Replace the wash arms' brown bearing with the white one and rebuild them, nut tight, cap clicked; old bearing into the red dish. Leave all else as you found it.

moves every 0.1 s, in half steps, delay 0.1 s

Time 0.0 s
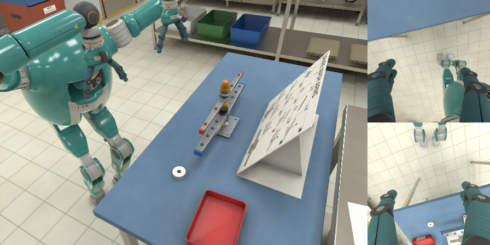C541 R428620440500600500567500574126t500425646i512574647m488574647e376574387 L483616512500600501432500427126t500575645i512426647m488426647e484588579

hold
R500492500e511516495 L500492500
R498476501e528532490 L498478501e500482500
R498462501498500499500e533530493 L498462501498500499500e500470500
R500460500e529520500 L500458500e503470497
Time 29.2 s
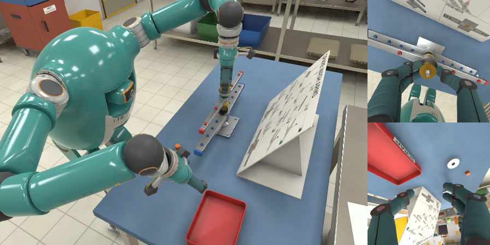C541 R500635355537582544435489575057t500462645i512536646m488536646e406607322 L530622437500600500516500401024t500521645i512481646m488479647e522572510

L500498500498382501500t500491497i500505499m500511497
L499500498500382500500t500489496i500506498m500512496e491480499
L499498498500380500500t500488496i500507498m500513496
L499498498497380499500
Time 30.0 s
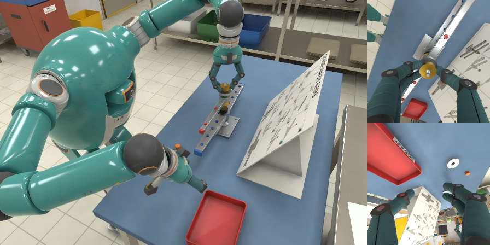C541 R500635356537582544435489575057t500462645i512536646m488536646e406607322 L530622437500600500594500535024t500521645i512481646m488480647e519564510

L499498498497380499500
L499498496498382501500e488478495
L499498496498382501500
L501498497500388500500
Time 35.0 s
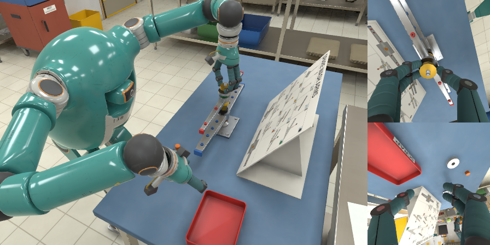C541 R500635355537582544435489575057t500462645i512536646m488536646e406607322 L529622437500600500424499565025t500522645i512480646m488479646e525581509

L499498498500382500500t500486494m500511496e495484504
L501498497497380499500t500484494i500509497m500512496
L501498497497380499500t500484494i500509497m500513496
L501496497500380500500t500482493i500511496m500515495e494484502
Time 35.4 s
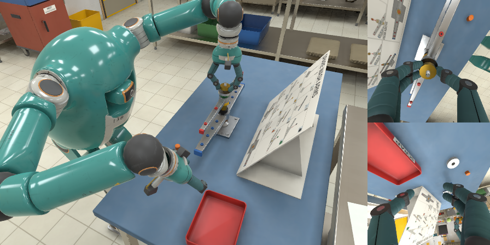C541 R500635355537582544435489575057t500462645i512536646m488536646e406607322 L529622437500600500400500493024t500521645i512481646m488479646e524579509

L502498499500382500500
L500498500498382501500i500510497
L500498500498380501500e493480504
L500498500500380500500t500484494
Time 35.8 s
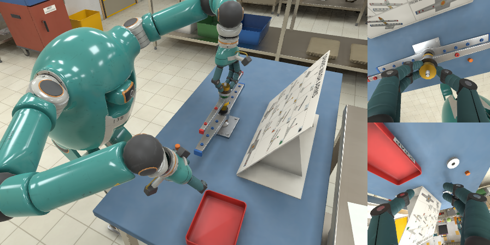C541 R500635355537582544435489575057t500462645i512536646m488536646e406607322 L530622436500600500442500418023t500520645i512481646m488479646e523575510

L500498500500382500500
L500498500498382501500
L500496500497380499500e492480501
L500496500500380500500t500486495i500509497m500513496
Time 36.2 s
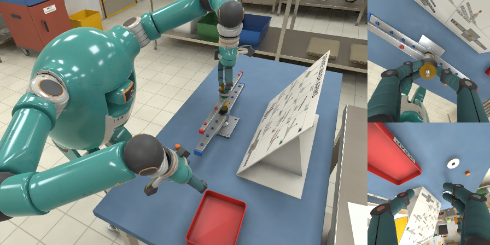C541 R500635356537582544435489575057t500462645i512536646m488536646e406607322 L530622437500600500526500404024t500521645i512481646m488479646e522571510

L499498498498380501500t500484494i500510497m500514496
L499498498497382499500e492480501
L499496498497382499500t500485495i500510497
L499498498498380501500
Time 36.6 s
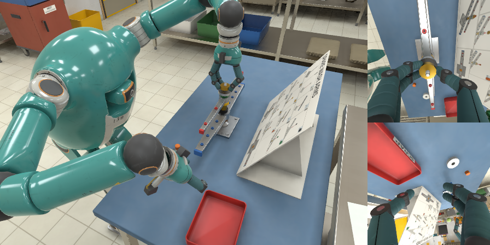C541 R500634356537582544435489575057t500462645i512536646m488536646e406607322 L530622437500600500591500459024t500521645i512481646m488479646e520568510

L499498498498380501500e489478499
L499496498500382500500t500486495i500508497m500512496
L499498496499382498500t500487495
L499498496497380499500t500488496i500507498m500511497
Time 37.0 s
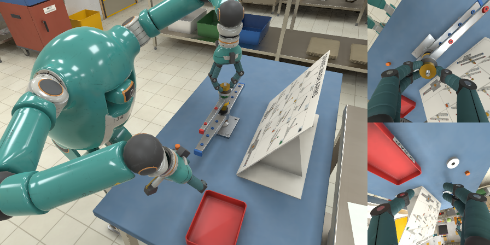C541 R500635356537582544435489575057t500462645i512536646m488536646e406607322 L530622437500600501589500545024t500521645i512481646m488479646e518564510

L499496496497380499500
L499498496498380501500e484474497
L499498498498388501500i500506498
L501498497497430499500m500509497
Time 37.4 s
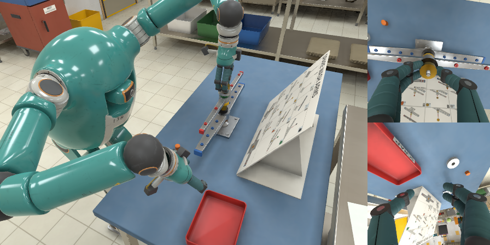C541 R500635355537582544435489575057t500462645i512536646m488536646e406607322 L529622437500600500517500598024t500522646i512481646m488480647e515559510

L501498497499474498500
Lt500489496i500504499
hold
L501498497500502500500t500492497i500503499m500507498
Lt500497499i500501499m500502499
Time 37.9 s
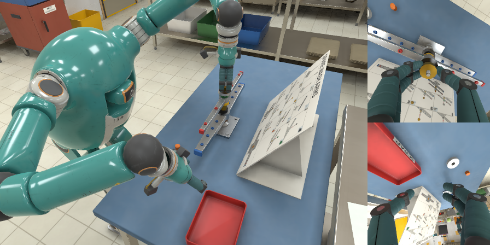C541 R500635355537582544435489575057t500462645i512536646m488536646e406607322 L529622437500600500512500599025t500522646i512481646m488480647e515558509

L501498497500504500500t500501500i500499500m500499500
L501498497500508500500t500502500i500498500m500498500
L502498499500520500500t500502500i500497500m500496500
L502500499500558500500t500503500i500495500m500495500
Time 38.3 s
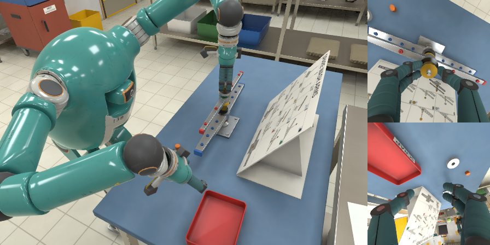C541 R500635355537582544435489575057t500462645i512536646m488536646e406607322 L529622437500600500519500598030t500525646i512479646m488478647e515559509

L502502499500598500500t500503499
L500502500502616499500i500496501
L502500499502618499500
L502500499502618499500e509516501
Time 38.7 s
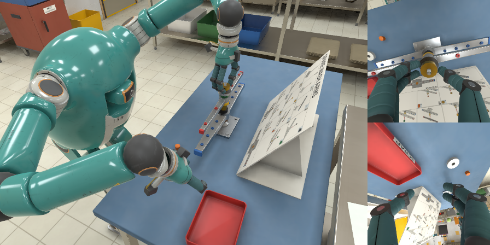C541 R500635355537582544435489575057t500462645i512536646m488536646e406607322 L530622436500600500589500546037t500528645i512474647m488474647e518563510

L502502499502620499500t500499500
L500500500502620499500
L500502500503620501500
L500500500503620501500e506514500
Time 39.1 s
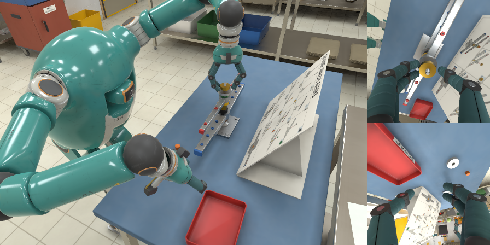C541 R500635355537582544435489575057t500462645i512536646m488536646e406607322 L530622437500600500591500459036t500527645i512474647m488474647e520568510

L499500498500618500500
L497500499500618500500
L498500501502620499500
L498500501502620499500e506514498
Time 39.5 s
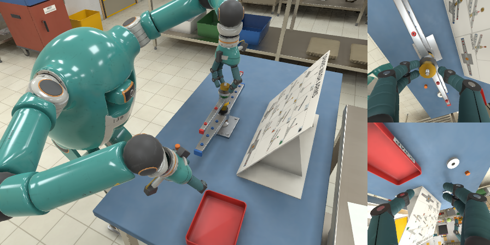C541 R500635355537582544435489575057t500462645i512536646m488536646e406607322 L530622437500600500526500404036t500527645i512474647m488474647e522571510

L497500499500618500500
L497500499500618500500
L500500500502620499500e506514498
L500502500502620499500
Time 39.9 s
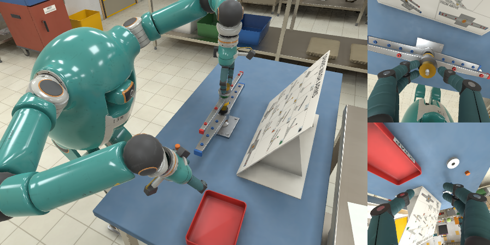C541 R500634355537582544435489575057t500462645i512536646m488536646e406607322 L530622436500600500442500419036t500527645i512474647m488474647e523574509

L498500501500620500500
L498502501501618502500
L501500502502618499500e504512499
L501500502502620499500
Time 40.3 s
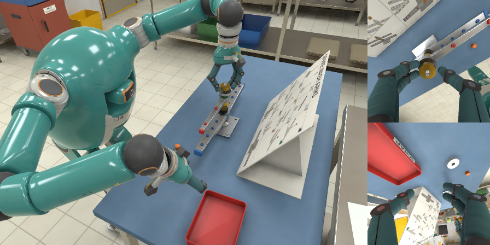C541 R500635355537582544435489575057t500462645i512536646m488536646e406607322 L529622437500600500402500482036t500527645i512474647m488474647e524578509

L501500502500620500500
L500500500500620500500e504512499
L500500500502620499500
L500500500502618499500
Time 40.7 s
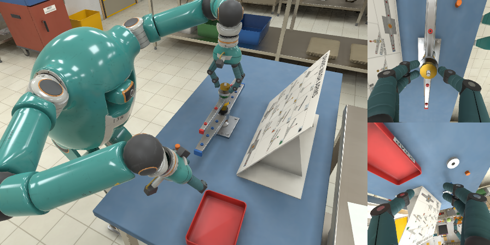C541 R500635355537582544435489575057t500462645i512536646m488536646e406607322 L529622437500600500424500565036t500527645i512474647m488474647e525581509

L500500500502610499500
L500500500500570500500
L500500500500526500500
hold
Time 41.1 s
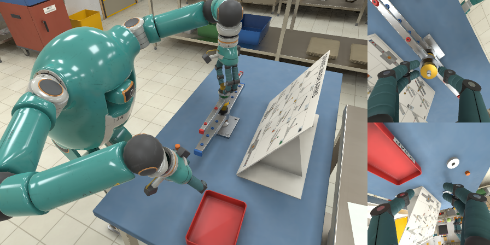C541 R500635355537582544435489575057t500462645i512536646m488536646e406607322 L529622437500600500468500595036t500527645i512474647m488474647e526583508

hold
L500500500501496502500t500496500i500504500m500504500
L501500502500494500500i500505500m500505500
L501500502500490500500t500496500i500505500m500505500
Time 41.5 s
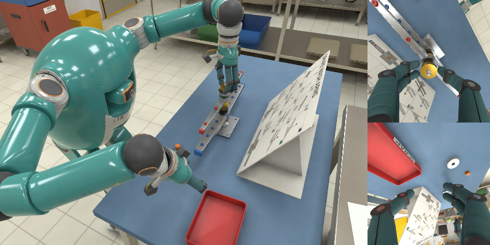C541 R500635355537582544435489575057t500462645i512536646m488536646e406607322 L530622437500600500465500594030t500524645i512478647m488477647e526583508

L500500500500480500500t500500501i500501500m500501500
L499500498500442500500t500492498i500505498m500505498e497486503
Re500506500 L499500498500404500500t500482493i500513495m500513495
L499498498498386501500t500474488i500519493m500519493
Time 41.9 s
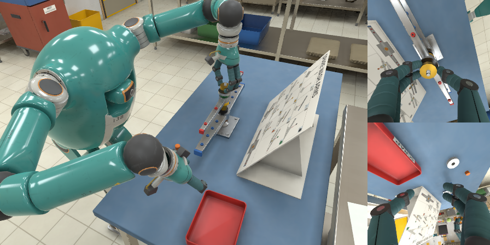C541 R500634355537582544435489575057t500462645i512536646m488536646e406607322 L529622437500600500431500573025t500522645i512481645m488479646e525581508

L502500499498382501500t500478490i500515495m500517494e495486506
L502500499500382500500t500478491i500515495m500519494
L500500500500380500500m500518494
L500500500500380500500t500479491i500514495
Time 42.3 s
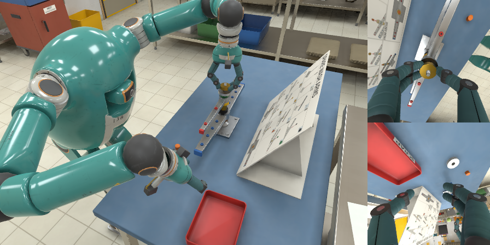C541 R500635355537582544435489575057t500462645i512536646m488536646e406607322 L529622437500600500402500482023t500521644i512482645m488480646e524578509

L500500500498380501500t500480492m500517494e494482506
L500500500497380499500t500481492i500513495
L500500500500382500500t500481493i500513496
L499500498500382500500m500516495
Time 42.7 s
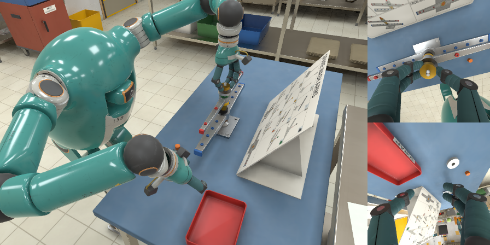C541 R500635355537582544435489575057t500462645i512536646m488536646e407608322 L530622437500600500451500413023t500521645i512482645m488480646e523575509

L499500498498380501500t500482493e492480502
L500500500498382501500i500513496
L500500500498382501500
L499500498500380500500t500484494i500512496m500515495
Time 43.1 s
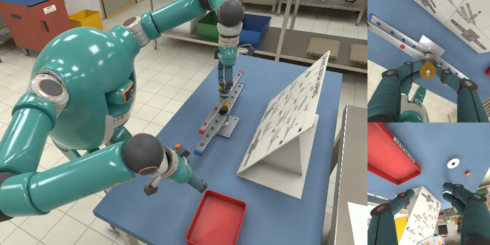C541 R500635355537582544435489575057t500462645i512536646m488536646e406607322 L530622437500600500537500407023t500521645i512482646m488479646e522571510

L499500498497380499500i500511496
L499500498497382499500e490478501
L499500498498382501500
L501500497498380501500
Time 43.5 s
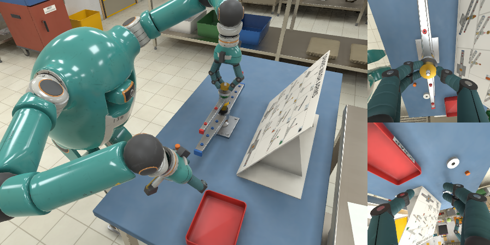C541 R500635356537582544435489575057t500462645i512536646m488536646e407608322 L530622437500600500595500469023t500521645i512482646m488480646e520567510

L499500498497380499500
L499500498499380498500
L501500496500382500500e488476495
L501500496498380501500
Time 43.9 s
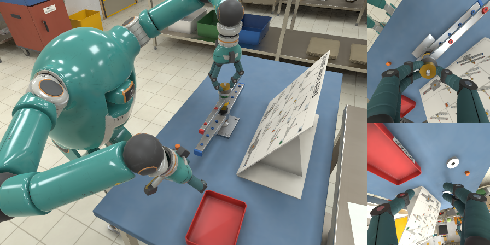C541 R500634356537582544435489575057t500462645i512536646m488536646e406607322 L529622437499600501584500554023t500521645i512482645m488480646e518564510

L499500498497380499500
L499500498497382499500
L501498497499390498500t500484494i500510497m500514495
L501498497500430500500
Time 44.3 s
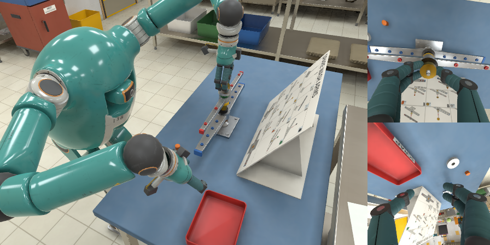C541 R500635355537582544435489575057t500462645i512536646m488536646e406607322 L529622437500600501518499598023t500521645i512482645m488480646e516560510

L501500497500474500500
Lm500513496
Li500509497
Lt500488496i500507498m500510497
Lt500496499i500502499m500504499
L502500499500504500500t500501500i500499500m500499500
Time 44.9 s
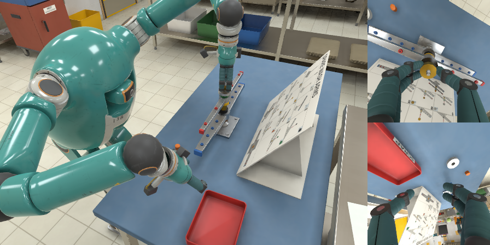C541 R500635355537582544435489575057t500462645i512536646m488536646e406607322 L529622437500600501513499599024t500522645i512482645m488480646e516559510

L502500499500508500500t500502500i500498500m500498500
L502500499500518500500t500503500i500497500m500497500e498498501
L502500499500554500500t500503500i500496500m500496500
L502500499500592500500m500497500
